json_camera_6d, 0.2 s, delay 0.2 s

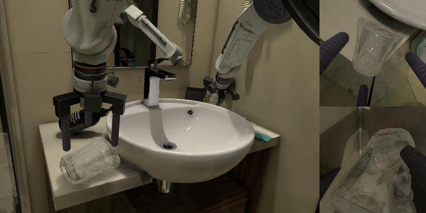R 262 -23 1140, -5 60 80, -3 80 -60, 98. L -166 71 566, -14 87 47, 97 21 -10, 105. Camera 361, 6 -95 -31
{"right": {"position": [0.262, -0.023, 1.140], "rotation": [0.998, 0.054, 0.018, -0.033, 0.796, -0.604], "gripper": 0.098}, "left": {"position": [-0.166, 0.071, 0.566], "rotation": [0.185, -0.438, 0.879, 0.973, 0.210, -0.100], "gripper": 0.105}}

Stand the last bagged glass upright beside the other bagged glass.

{"right": {"position": [0.264, -0.053, 1.123], "rotation": [0.998, 0.054, 0.018, -0.032, 0.798, -0.602], "gripper": 0.098}, "left": {"position": [-0.171, 0.101, 0.581], "rotation": [0.185, -0.439, 0.879, 0.973, 0.209, -0.100], "gripper": 0.105}}
